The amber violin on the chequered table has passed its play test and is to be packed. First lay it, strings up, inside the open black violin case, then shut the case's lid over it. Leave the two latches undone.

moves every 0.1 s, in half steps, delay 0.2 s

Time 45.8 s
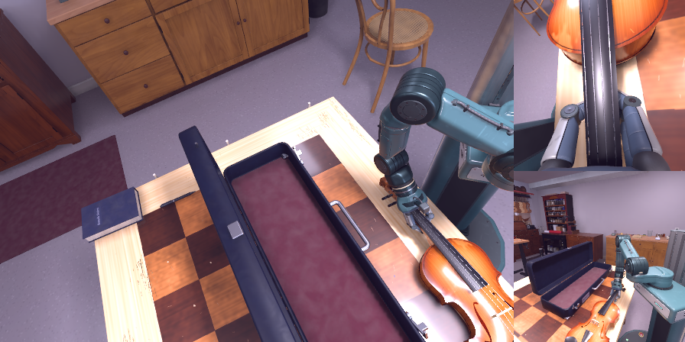C554 R579723344538571440409518463000t500510614i510496617m490493616e561626376

Rt500512492i500486493m500488494
Rt500514489m500487493
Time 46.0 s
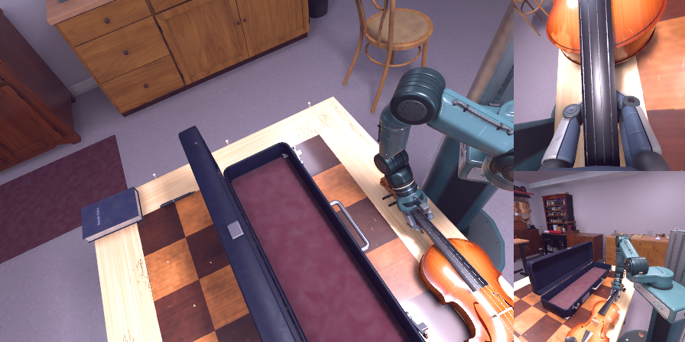C554 R579723344538571440409518463000t500511614i510495617m490493616e561626376

R501498502t500515488i500485491m500487492
R501498504t500516487
Rm500487492
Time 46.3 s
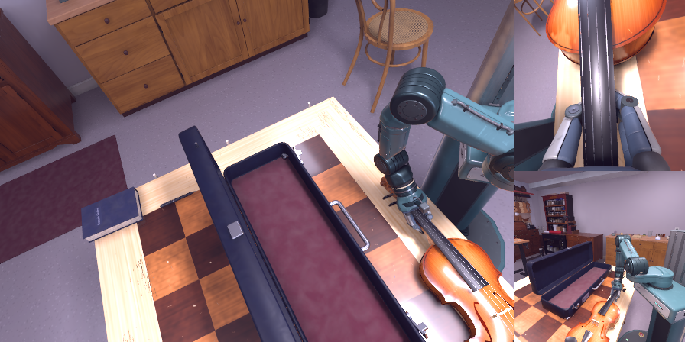C554 R579723344538571440409518463000t500511615i510495618m490493617e561626376

R499498502
hold
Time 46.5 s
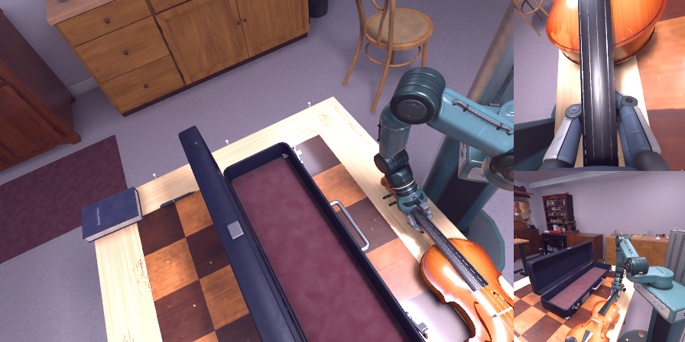C554 R579723344538571440409518463000t500512615i510494618m490492617e562626376

Ri500486491m500487491
R501494498
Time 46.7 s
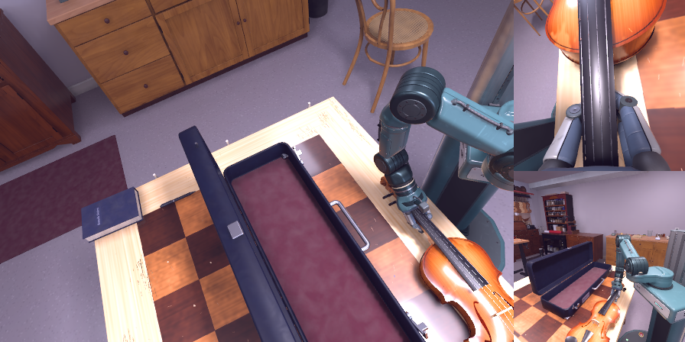C554 R579723344538571440409518463000t500512615i510494618m490492618e562626376

R504480495502502501500
R505464491503504503500
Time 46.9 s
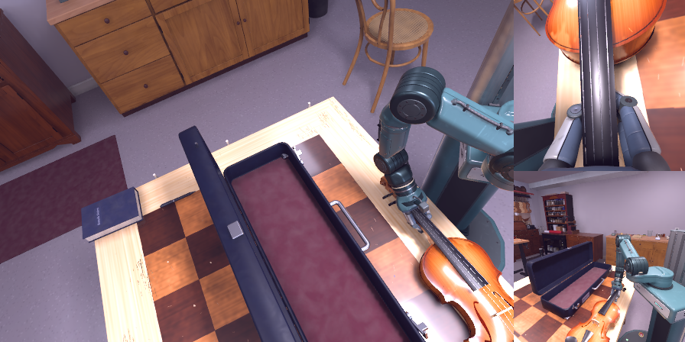C554 R579723344538571440409518463000t500513614i510494618m490491617e561626376

R506450487503506503500i500486491
R506436485503506503500
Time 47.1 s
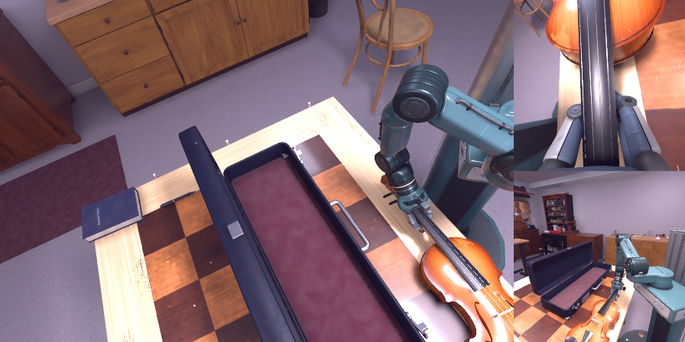C554 R579720344537572441408518464000t500513615i510493618m490491617e562624375

R504430485503506503500e556432464
R495426486503506503500e564438457
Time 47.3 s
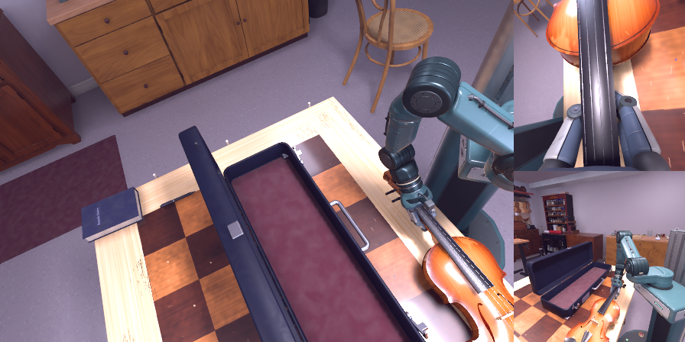C554 R579715342534573441407517467000t500513615i510493618m490491617e566618373

R479422494501506502500i500485490e557448466
R460422503e536462475
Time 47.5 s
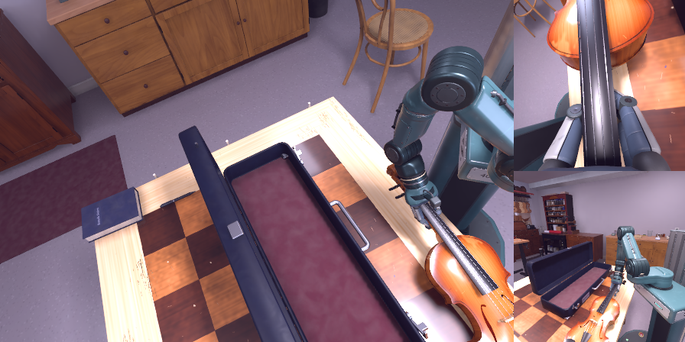C554 R579707340532575442406516469000t500513615i510494618m490491617e571610369

R440426513e513470489
R433430517494500500500
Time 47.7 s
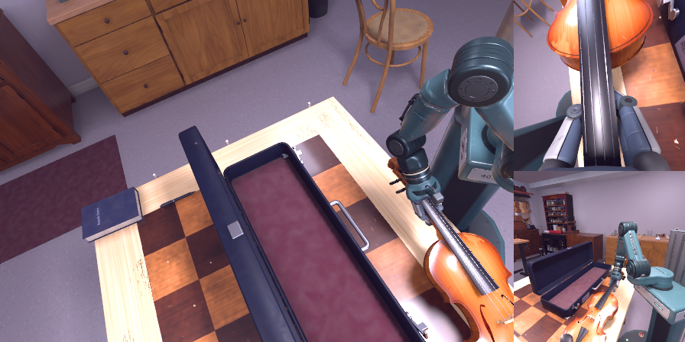C554 R576699340529577443405515472000t500513615i510494618m490491617e579604363

R430432520
R429434518492500500500
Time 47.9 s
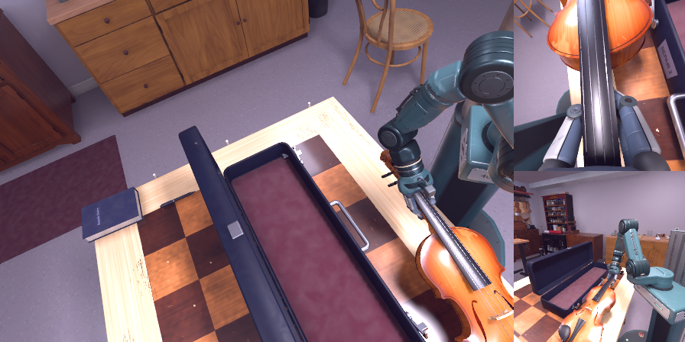C554 R569691341529577444405515472000t500513615i510494618m490491617e581600361

R424440519491500502500
R417452521491500502500
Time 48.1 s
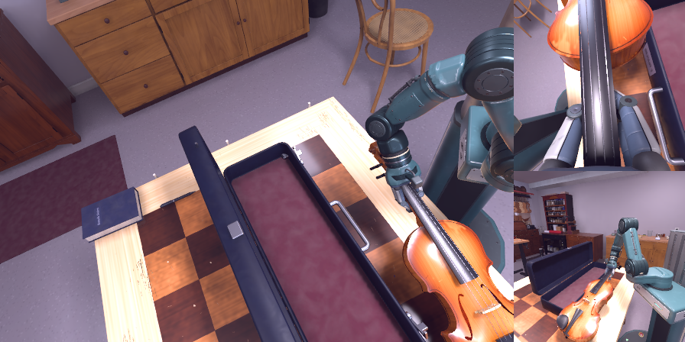C554 R562684343528578444405514472000t500513615i510494618m490491617e582598360

R411466523491500504500
R404478523491500504500
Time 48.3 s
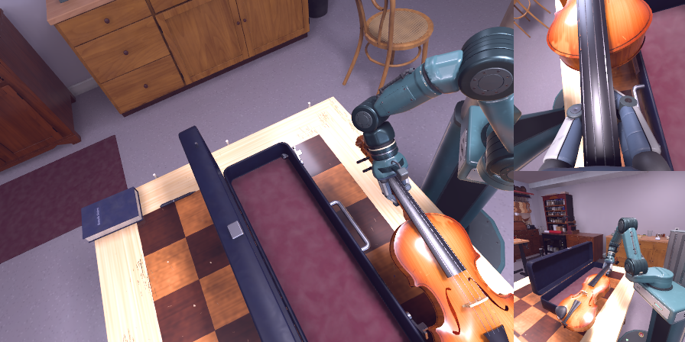C554 R553678345527578443405513471000t500513615i510494618m490491617e580598361

R400490524490502506500
R400496524490502506500
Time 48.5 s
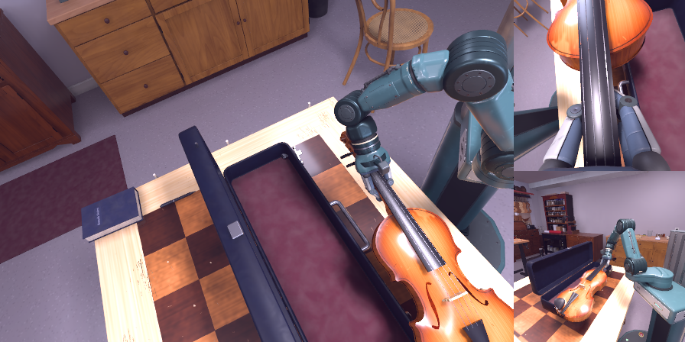C554 R543675347526577442405511471000t500513615i510494618m490491617e575600363

R400498524492500506500
R400500524492500508500t500515486
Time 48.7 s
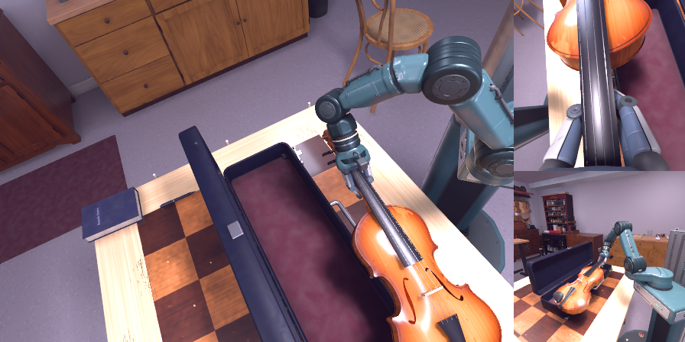C554 R532675350525577441405508471000t500513615i510494618m490491617e568603366

R404500523492500508500
R413498522490500506500t500515488
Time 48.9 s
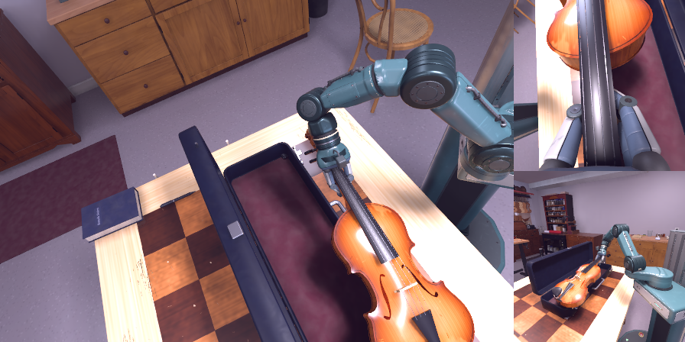C554 R521675352523577441405506470000t500513615i510494618m490491617e561608369

R426498519490502506500
R442498515493502504500
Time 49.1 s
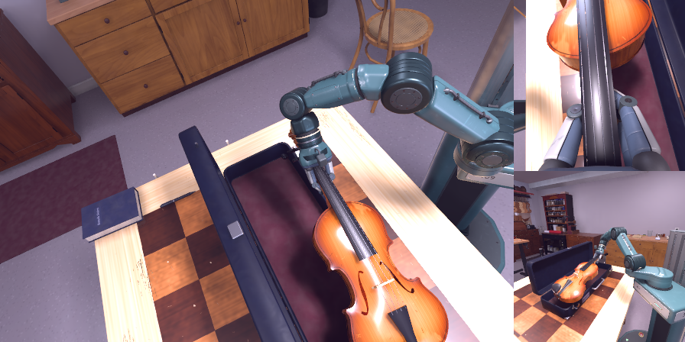C554 R510675354521577440405503470000t500513614i510494618m490490617e554613373

R460496510493500504500t500515487
R478496506493500502500
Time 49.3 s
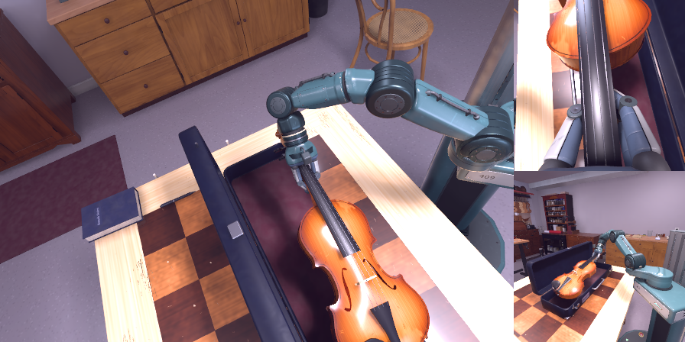C554 R502675356520577439405501470000t500513615i510494618m490491617e548619376

hold
R502498501
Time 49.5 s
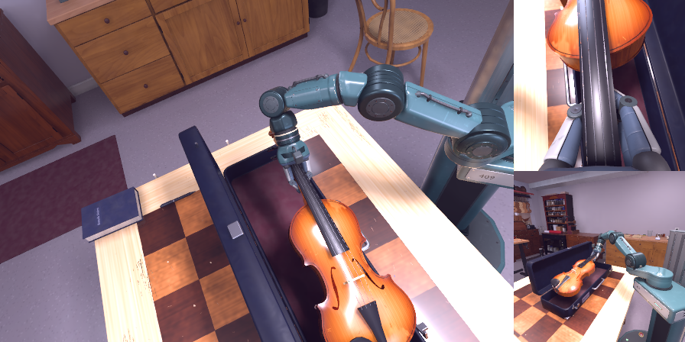C554 R498675357519577439405499470000t500513615i510494619m490491617e544623379

R504498501492502498500
Rt500515486
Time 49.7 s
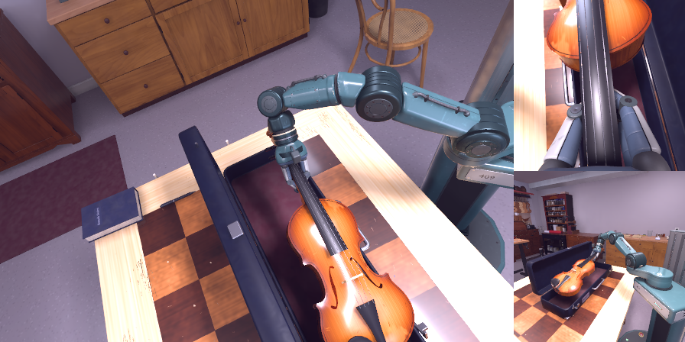C554 R498675357518577439405499470000t500513615i510494619m490491617e543624379

R504496501492500498500
R504496501492500498500
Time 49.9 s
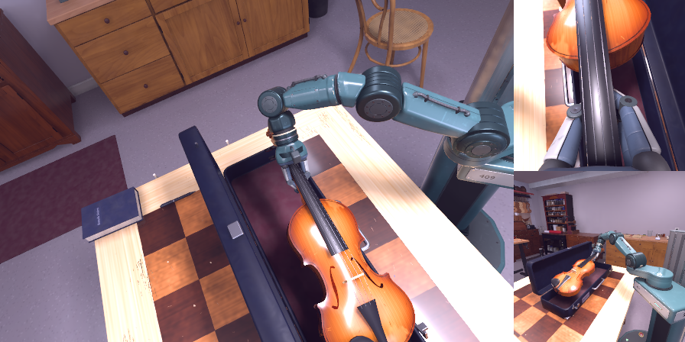C554 R498675357518577438404499471000t500513615i510494618m490491617e543624379

Rt500515487
Rt500514488m500489492
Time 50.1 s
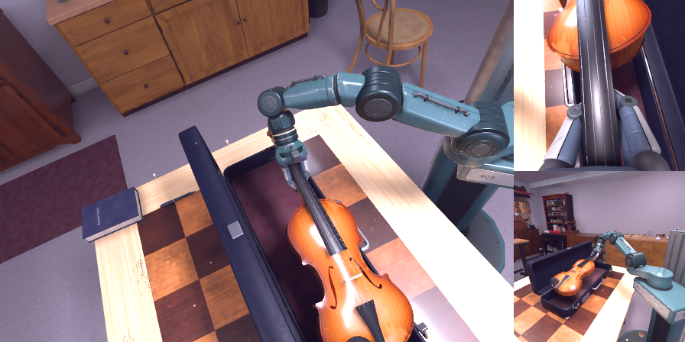C554 R497675357518576438404499471000t500513615i510494618m490490617e543624380

hold
hold
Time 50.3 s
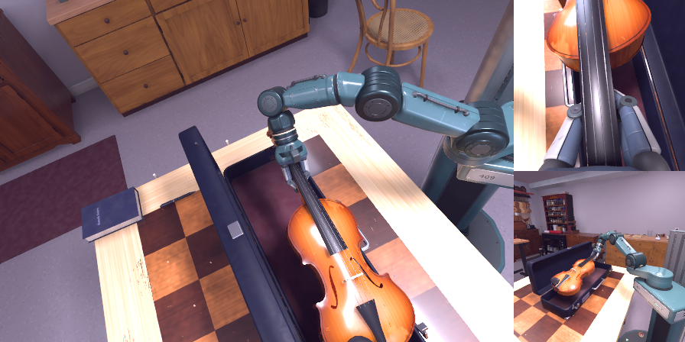C554 R497675357518576437404499471000t500513615i510494618m490490617e543624380

R506498500t500515487
hold
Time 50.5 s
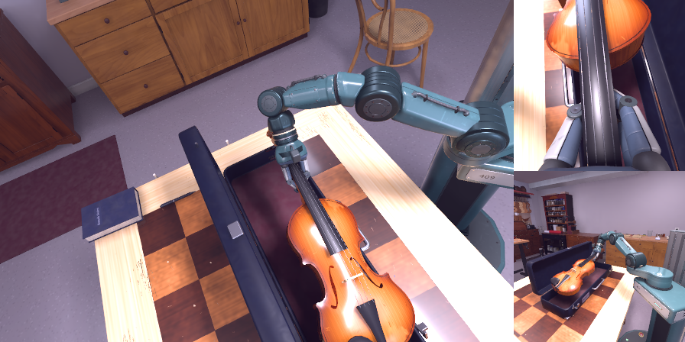C554 R497675357518576437404499471000t500513615i510494618m490490617e543624380

hold
hold
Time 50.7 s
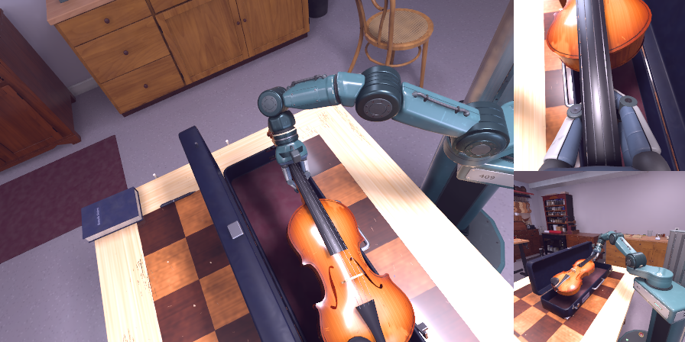C554 R498675357518576437404499471000t500513615i510494619m490490617e543624380

R498504499t500515486
R490514497496500499500
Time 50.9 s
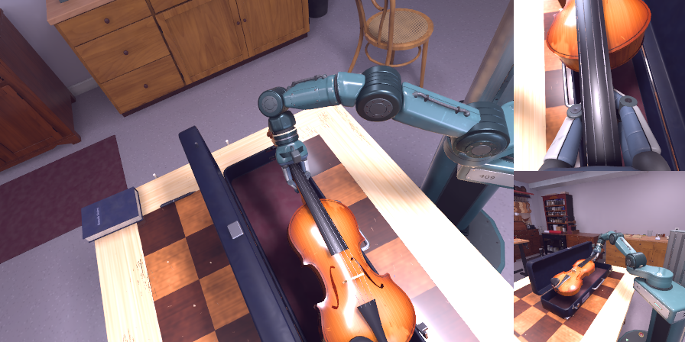C554 R498675357518576437404499471000t500513615i510494618m490490617e543624380

R485520496498500499500
R485524494498500499500t500514487
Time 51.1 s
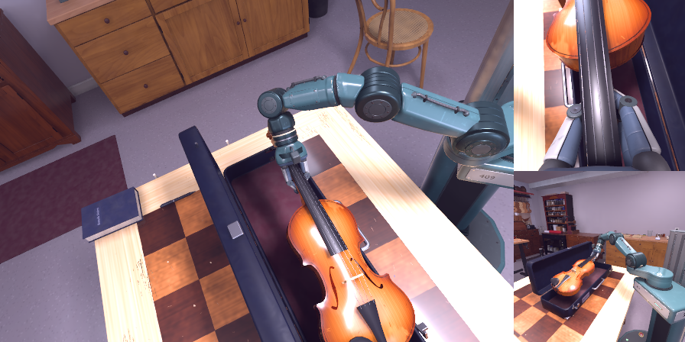C554 R497676357518576437404499471000t500513615i510494618m490490617e543625380

R488534497t500514488
R494544498496500499500
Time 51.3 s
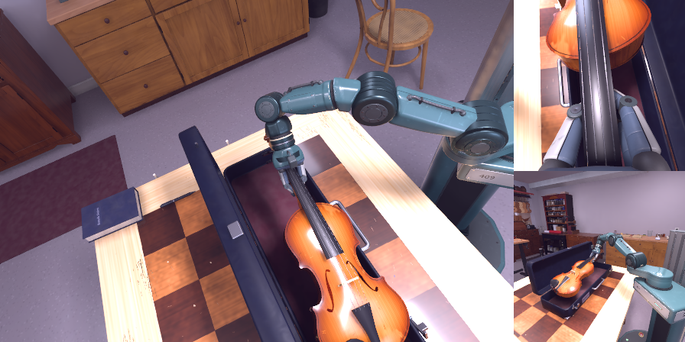C554 R495679356518577439404499470000t500513614i510494618m490490617e541628380

R500552500
R504556499
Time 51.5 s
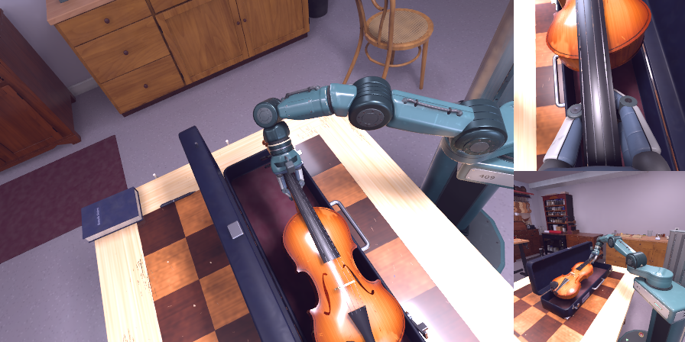C554 R493683356518577439404499470000t500513615i510494618m490490617e540631380

R504554499
R504548501t500515487
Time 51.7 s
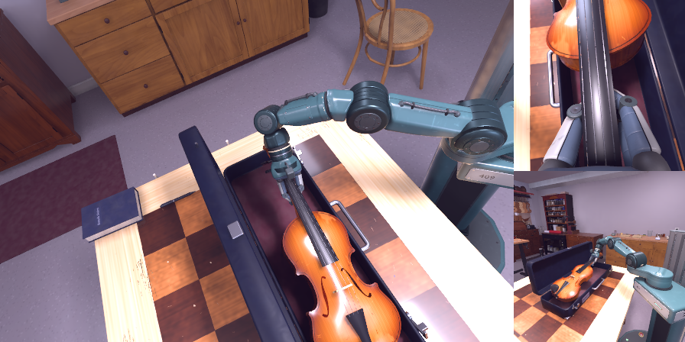C554 R493690356518577439405499470000t500513615i510494618m490490617e539634380

R503536503
R503528503496500501500
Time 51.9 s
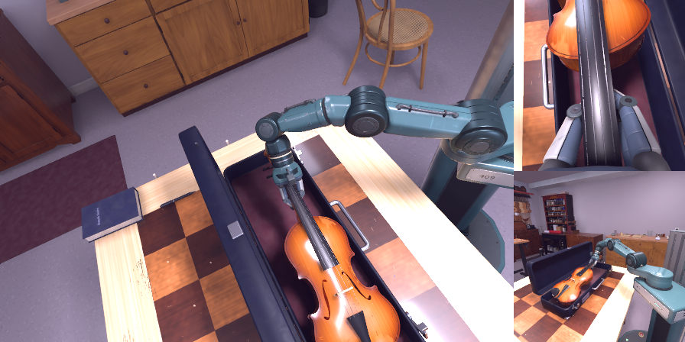C554 R493696355518577439405499470000t500513615i510494618m490490617e538637380

R500530506496500507500t500515486
R499540510499498512500
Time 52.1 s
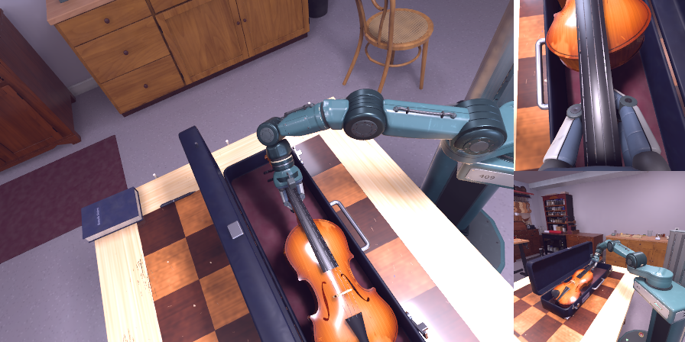C554 R493700356518577439405499470000t500513615i510494618m490490617e538639380

R496548513502498517500t500514487
R494550515503498519500t500514488
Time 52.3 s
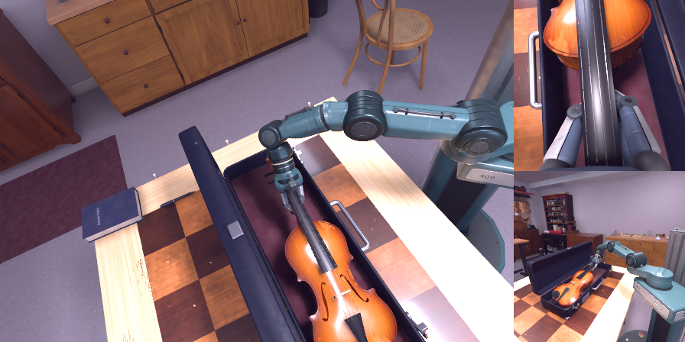C554 R492704356516578439405496470000t500513614i510494618m490490617e537641380

R494550515505498520500e509514490
R494544513505500520500
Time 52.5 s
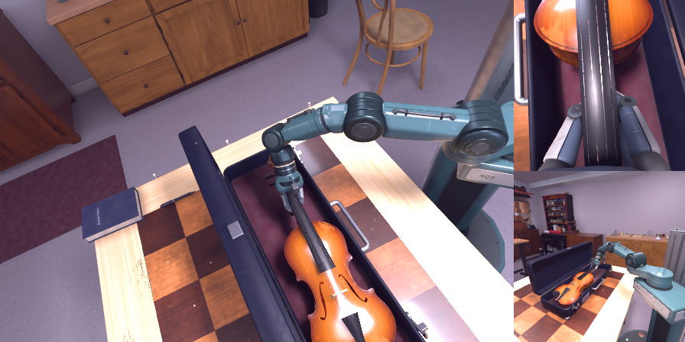C554 R491709358511580440405490469000t500513614i510493618m490490617e538642381

R495540509505500518500
R496536507504498516500
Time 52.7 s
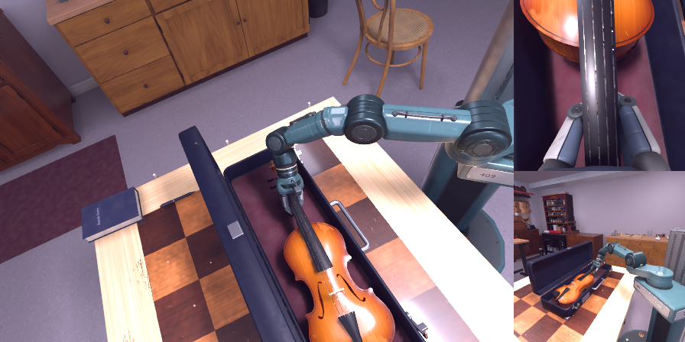C554 R490715359505581442407483468000t500513615i510493618m490490617e538644380

R497524503504498509500
R498518499507500506500t500511490i500489493m500491494
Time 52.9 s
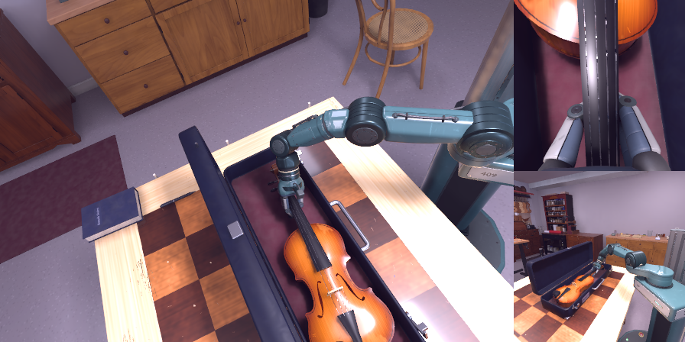C554 R490719360500582443408478468000t500513615i510493618m490490617e539645380

R501508498t500504497i500496498m500497498
Rt500499500i500501500m500501500
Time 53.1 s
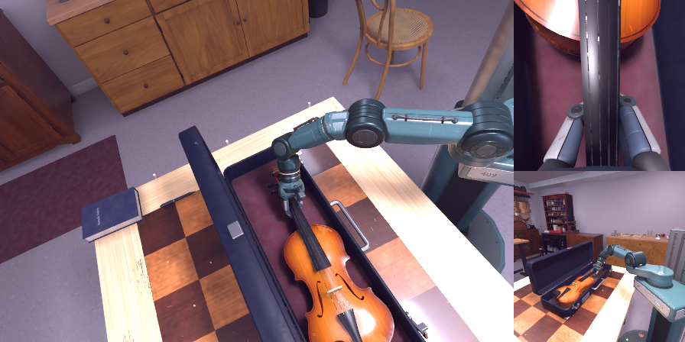C554 R489722361498583444409476467000t500514615i510493618m490490617e539647380

Rt500498500i500502500m500502500
R502498501t500498500i500503500m500503500
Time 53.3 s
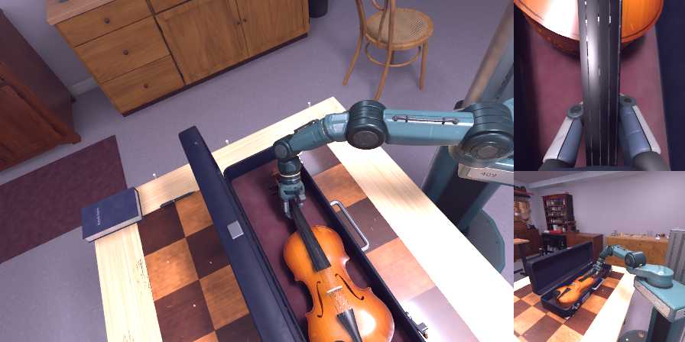C554 R489723360497584445409476467000t500512616i510493618m490491617e539647379

Rt500496501i500503500m500504500
Rt500478507i500515503m500516504
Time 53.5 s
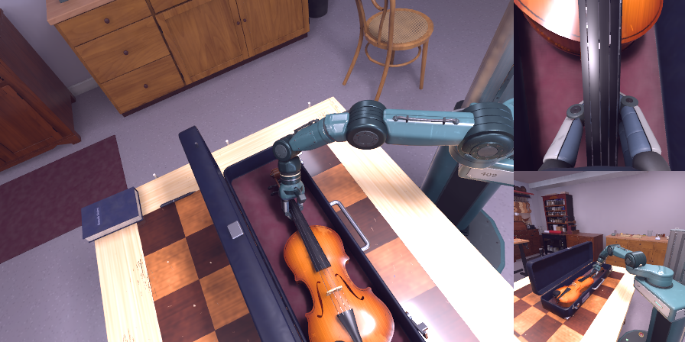C554 R489723360497584446409476467000t500512615i510495618m490492617e539647379

Rt500462506i500520504m500522505
Rt500453506i500533506m500534507
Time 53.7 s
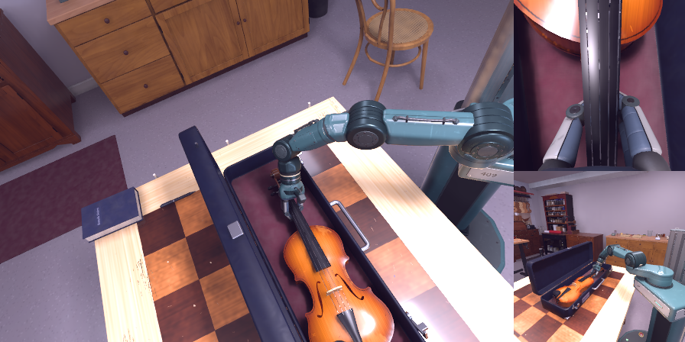C554 R489723360497584446409476467000t500511615i510495618m490493616e539647379

Rt500458504i500531506
Rt500481501i500522502m500523503
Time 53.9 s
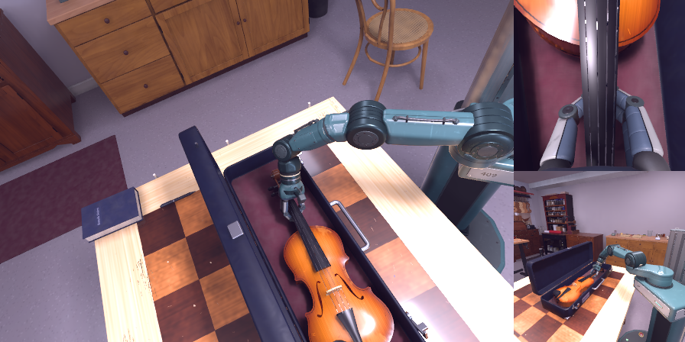C554 R489723360497584446409476467000t500495618i510503619m490501618e539647379

Rt500496500
Rt500502500
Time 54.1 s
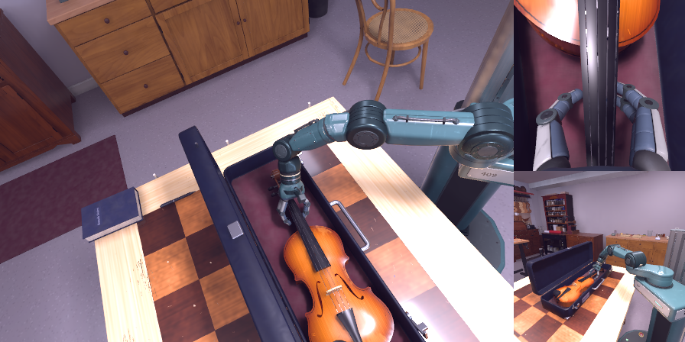C554 R489723360497584446409476467042t500467622i510525624m490522623e539647379

Rm500503500
hold
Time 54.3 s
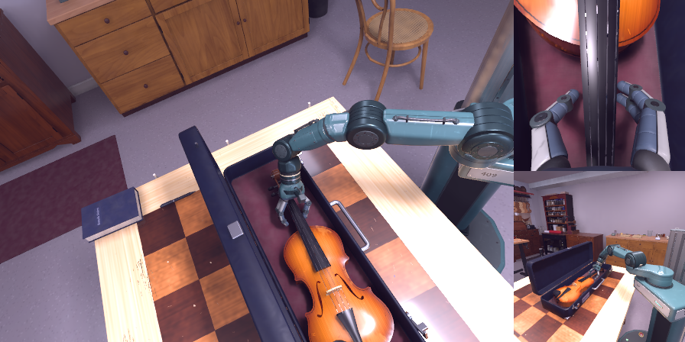C554 R489723360497584446409476467050t500466622i510531623m490529623e539647379

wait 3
R500498500
hold
hold
